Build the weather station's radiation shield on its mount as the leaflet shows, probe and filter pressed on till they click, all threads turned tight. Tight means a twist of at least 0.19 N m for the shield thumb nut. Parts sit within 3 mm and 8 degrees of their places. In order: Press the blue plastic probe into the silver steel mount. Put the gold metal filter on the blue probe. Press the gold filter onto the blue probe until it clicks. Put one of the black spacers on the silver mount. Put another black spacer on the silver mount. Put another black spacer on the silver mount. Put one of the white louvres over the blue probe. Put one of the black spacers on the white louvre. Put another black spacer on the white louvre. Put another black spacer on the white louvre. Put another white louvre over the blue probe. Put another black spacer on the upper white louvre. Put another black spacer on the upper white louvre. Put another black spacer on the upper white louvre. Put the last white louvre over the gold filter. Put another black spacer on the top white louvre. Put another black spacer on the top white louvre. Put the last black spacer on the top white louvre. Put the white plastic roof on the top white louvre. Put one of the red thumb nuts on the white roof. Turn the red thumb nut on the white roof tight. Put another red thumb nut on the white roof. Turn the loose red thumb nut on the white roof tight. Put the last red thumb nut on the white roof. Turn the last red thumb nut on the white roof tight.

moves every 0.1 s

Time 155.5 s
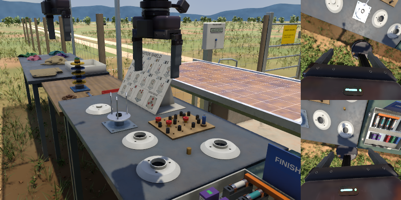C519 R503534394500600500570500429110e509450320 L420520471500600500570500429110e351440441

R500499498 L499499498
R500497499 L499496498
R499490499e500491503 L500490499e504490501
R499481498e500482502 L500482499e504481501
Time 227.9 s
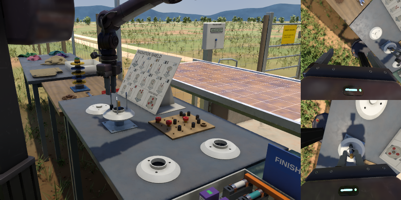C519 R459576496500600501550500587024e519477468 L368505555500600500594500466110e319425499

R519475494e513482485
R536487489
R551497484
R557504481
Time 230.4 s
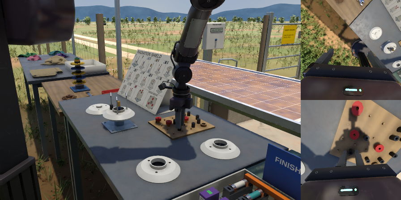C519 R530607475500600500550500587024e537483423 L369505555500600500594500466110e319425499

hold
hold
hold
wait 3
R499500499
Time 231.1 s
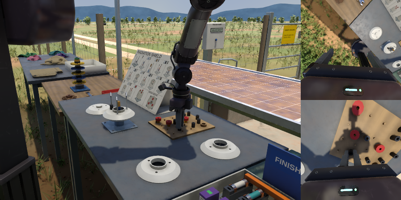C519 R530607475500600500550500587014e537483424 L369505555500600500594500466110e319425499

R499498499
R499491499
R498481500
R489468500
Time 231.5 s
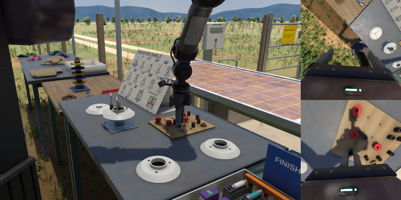C519 R529602475500600500550500587014e537482421 L369505555500600500594500466110e319425499

R478459501
R466458502
R456462503
R451464505e500492514
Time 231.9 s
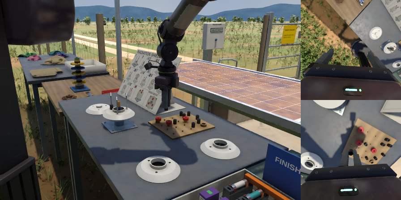C519 R513584477500600501550500587014e538478416 L369505555500600500594500466110e319425499

R450466505
R449469505
R448473504
R446479504
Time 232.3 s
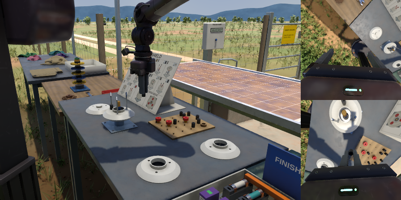C519 R490571479500600500550500587014e537475427 L369505555500600500594500466110e319425499

R444485504e489496551
R446493504e484498554
R453500504e480494552
R468507503e483497537
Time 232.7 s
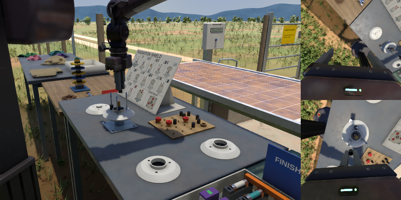C519 R469569482500600500550500587014e531473450 L368505556500600500594500466110e319424499

R485511501
R495508498
hold
hold
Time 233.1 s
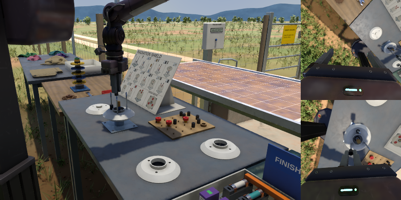C519 R466572482500600500550500587014e528475454 L369505555500600500594500466110e319425499

hold
R500500500
R500502500
R500502499
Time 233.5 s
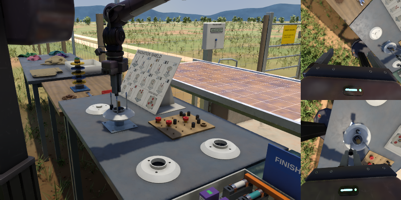C519 R466573482500600500550500587014e528475454 L368505556500600500594500466110e319425499

R500501498
R500501498
R500502498
R500502499
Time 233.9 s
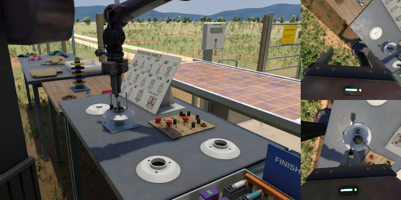C519 R466573482500600500550500587014e528475454 L369505555500600500594500466110e319425499

R500502499
R500502499
hold
hold
hold
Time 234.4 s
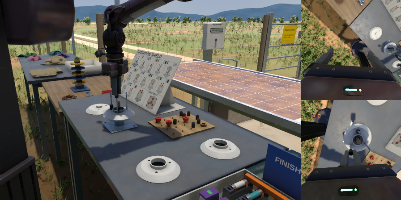C519 R466574482500600500550500587014e528476454 L369505555500600500594500466110e319425499

R500509499
R500520499
R500530499
R500534499
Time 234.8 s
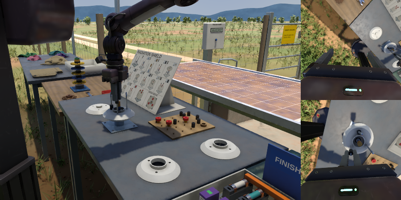C519 R466582482500600500550500587014e527481456 L368505555500600500594500466110e319425499

R500528499e496513504
R501519499500500500510e496506505
R500510499e497505503
R500504498e499504500
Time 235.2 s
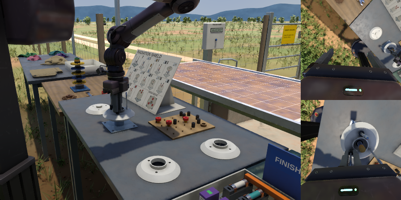C519 R466592482500600499550501587014e525485457 L369505555500600500594500466110e319425499

Re500502499
hold
hold
hold
hold
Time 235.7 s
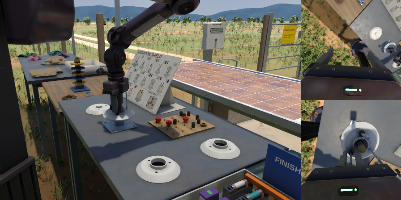C519 R466592482500600500550500587024e526485457 L369505555500600500594500466110e319424499

R500490499
R500478499
R500465499e504480498
R501456499
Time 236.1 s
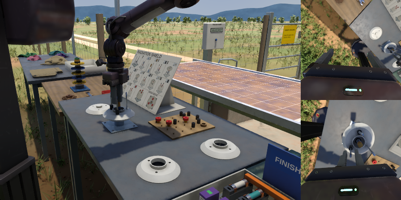C519 R466581482500600500550500587024e527480456 L369505555500600500594500466110e319425499

R508462500500497500500
R518475501500494500500
R536489504500488500500
R551499507500483500500
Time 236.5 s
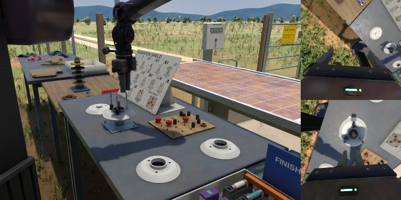C519 R478571484500600500537500593024e532473446 L368505555500600500594500466110e319425499

R557509508500481500500e512495467
R558517508500481500500
R556523507500481500500
R553528507500482499500
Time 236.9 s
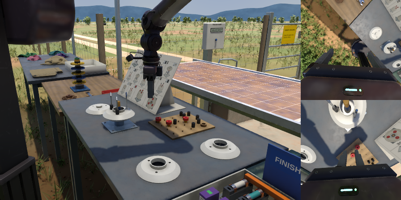C519 R503580487499600499510501599024e536473433 L369505555500600500594500466110e319424499

R550532507501483499500
R547533507501483500500
R539533505500486500500e498513506
R530531504501489499500
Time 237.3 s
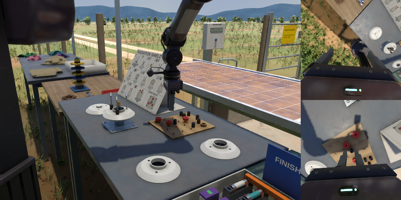C519 R523595490499600499487500599024e536478433 L369505555500600500594500466110e319425499

R518526502501493499500
R508519501
R501510500500499500500
hold
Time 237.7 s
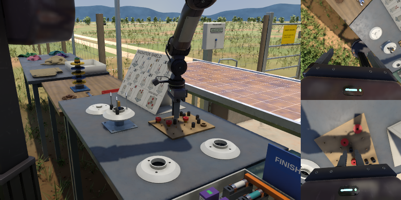C519 R527602491499600500483500598024e535482436 L369505555500600500594500466110e319425499

R499499499
hold
R500500499
R500504499
R499508500
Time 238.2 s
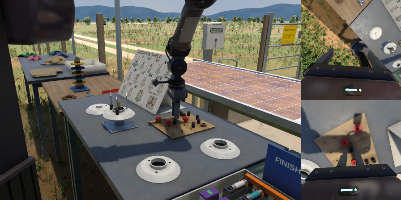C519 R527603491500600500483500598024e535482437 L369505555500600500594500466110e319425499

R499509500
R499508499500500500476
R500505499
R500503499
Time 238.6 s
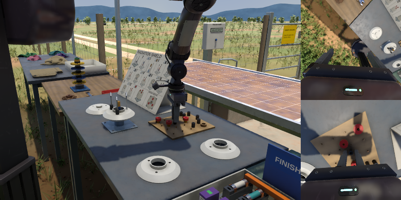C519 R527607491500600500483500598024e534484439 L369505555500600500594500466110e319425499

hold
hold
hold
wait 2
R499491499
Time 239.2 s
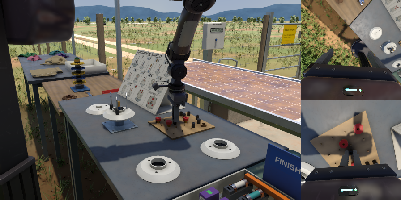C519 R527607491500600500483500598014e534484439 L369505555500600500594500466110e319425499

R497480499
R489465500
R477455501
R465454502e502484497
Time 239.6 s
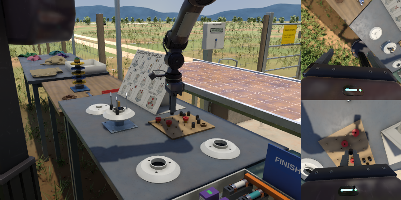C519 R522593492500600500483500598014e536479433 L369505555500600500594500466110e319425499

R457458503e500485505
R453461504e498487512
R451464504e496490518
R449469504500500500500e493491524 Le504499502
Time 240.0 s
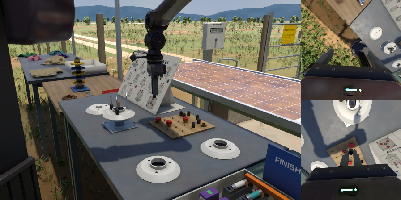C519 R502576494500600500483500598014e535473437 L369505555500600500594500466110e319424499

R447474504e490491530
R447483503
R451494503
R467505502
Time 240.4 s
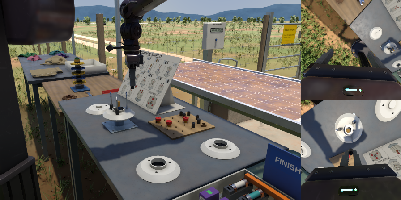C519 R479569496500600500483500598014e530471451 L369505555500600500594500466110e319424499

R484511501
R495509499
hold
hold
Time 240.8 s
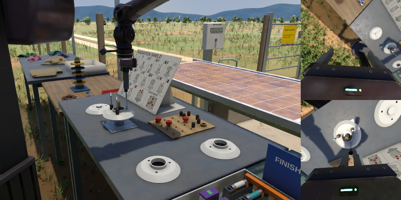C519 R475572496500600500483500599014e528473455 L369505556500600500594500466110e319424499

hold
R500500499
R500501499
R500501499
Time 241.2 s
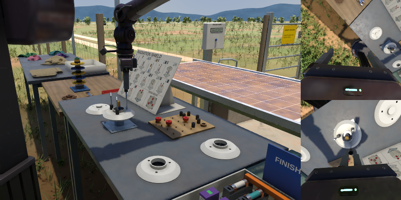C519 R475572496500600500483500598014e528473455 L368505555500600500594500466110e319424499

R500501499
R500501499
R501502499
R500502498
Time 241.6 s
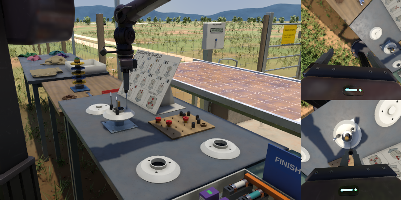C519 R475573496500600500483500598014e528474455 L369505555500600500594500466110e319424499

R500502498
R500502499
hold
hold
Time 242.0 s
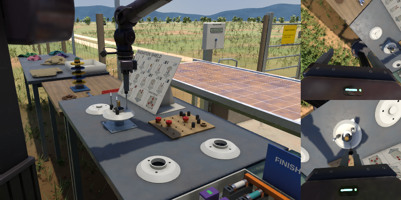C519 R475574496500600500483500598014e528474455 L369505555500600500594500466110e319424499

hold
R500509499
R500520499
R500530498
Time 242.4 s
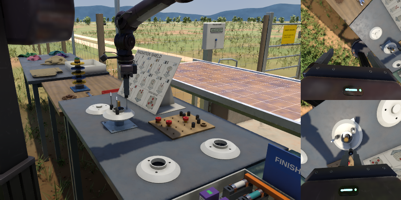C519 R475580496500600500483500598014e527477456 L368505555500600500594500466110e319424499

R500534499
R500528499e494512507
R500519499500500500510
R500509499
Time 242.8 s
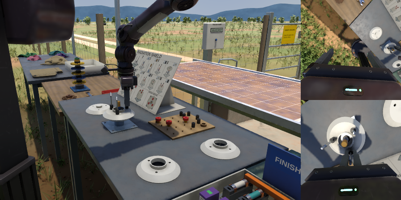C519 R475591496500600499483501598014e525482458 L369505556500600500594500466110e319424499

R500504498
hold
hold
hold
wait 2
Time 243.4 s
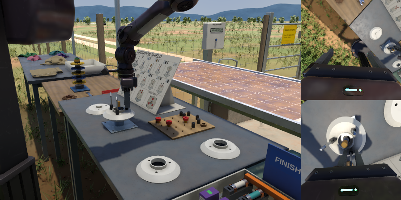C519 R475592496500600500483500598024e525483458 L369505555500600500594500466110e319424499

R500490499
R500478499
R500464498
R501456497
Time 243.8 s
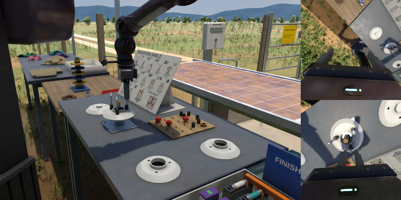C519 R475580496500600500483500598024e527479456 L369505555500600500594500466110e319424499

R503463490500503500500
R507476481500506500538
R513489464500511500500e515494469
R518499449500515500500e518498455
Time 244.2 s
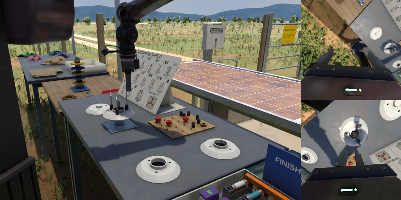C519 R479572485500600500495500600024e532473446 L368505556500600500594500466110e319424499

R521506443500517500500
R521511442500517500500
R520515442500517500500
R519517444500517500500
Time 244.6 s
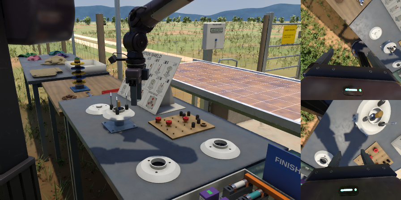C519 R488577459500600501522499598062e538476418 L369505555500600500594500466110e319424499

R519519445499517500500
R519521445499517500500
R519522445500517500500e478488433
R520521445500517500500
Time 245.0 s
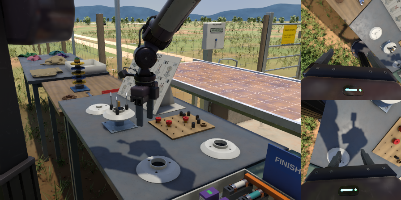C519 R497587435500600500547500588062e531474385 L369505555500600500594500466110e319424499

R520521446500516500500e477477460
R518521450500515500500e485476479
R515521457500513499500e495482495
R512522466501511499500e504490508
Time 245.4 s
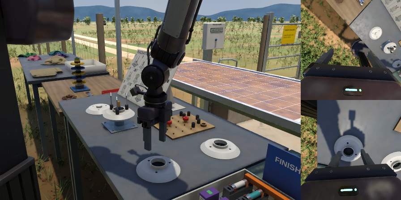C519 R504596414500600500565500576062e524465374 L369505555500600500594500466110e320424499

R508521479501507500500e510501516
R504518489500503500500e512508519
R500511496
R499503498500501500500
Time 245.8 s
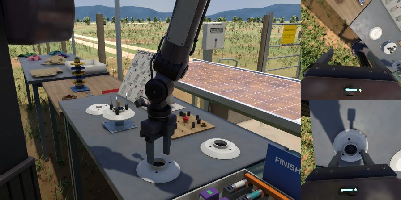C519 R506603410500600500568500573062e528466381 L369505555500600500594500466110e320424499

hold
hold
hold
hold
